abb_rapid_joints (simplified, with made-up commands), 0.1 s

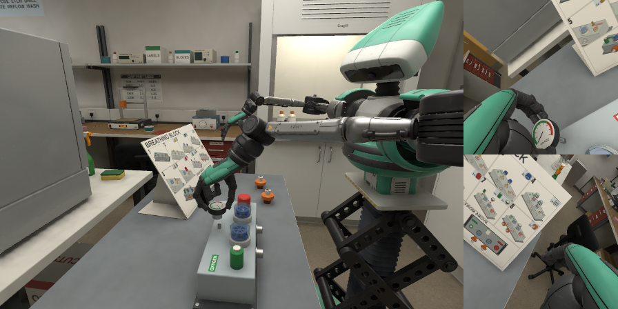R joints 99 74 -86 105 -107 65 -146, 543 -337 193, 0 0 -100, 100 0 0, 96, tips 15 -12 123, 21 106 124, 4 106 125, -13 107 122, -28 104 102. L joints 121 66 -119 113 67 -59 58, 528 266 148, -2 0 -100, -100 -6 2, 40, tips 15 -18 124, 24 -73 125, 6 -74 125, -10 -43 56, -22 -42 51. Torso joints 273. Base. Camera 433 799 438, 10 -95 -28, -99 -11 1
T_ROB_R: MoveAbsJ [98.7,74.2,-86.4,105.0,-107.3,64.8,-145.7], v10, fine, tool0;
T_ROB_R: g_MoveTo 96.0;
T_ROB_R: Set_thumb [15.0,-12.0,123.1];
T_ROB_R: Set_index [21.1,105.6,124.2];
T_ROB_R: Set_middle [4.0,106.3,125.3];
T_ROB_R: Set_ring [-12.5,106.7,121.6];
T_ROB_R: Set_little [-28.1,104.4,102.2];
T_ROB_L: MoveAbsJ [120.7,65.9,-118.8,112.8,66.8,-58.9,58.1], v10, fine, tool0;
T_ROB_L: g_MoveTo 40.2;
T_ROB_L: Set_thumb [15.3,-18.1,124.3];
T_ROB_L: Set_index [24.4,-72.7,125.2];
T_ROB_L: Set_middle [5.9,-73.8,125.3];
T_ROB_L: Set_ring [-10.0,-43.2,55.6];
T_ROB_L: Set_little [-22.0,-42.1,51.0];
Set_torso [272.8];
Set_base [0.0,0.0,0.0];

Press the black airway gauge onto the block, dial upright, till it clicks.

T_ROB_R: MoveAbsJ [98.8,74.3,-86.4,105.1,-107.3,64.9,-145.6], v10, fine, tool0;
T_ROB_R: Set_thumb [14.9,-12.0,123.1];
T_ROB_L: MoveAbsJ [119.8,66.7,-119.0,113.4,66.4,-57.9,57.4], v100, fine, tool0;
T_ROB_L: g_MoveTo 25.3;
T_ROB_L: Set_thumb [17.1,-42.2,119.2];
T_ROB_L: Set_index [22.9,-61.4,122.5];
T_ROB_L: Set_middle [6.2,-61.7,122.1];
T_ROB_L: Set_ring [-10.1,-43.5,55.3];
T_ROB_L: Set_little [-21.3,-41.3,50.7];
Set_base [-0.1,0.1,0.0];
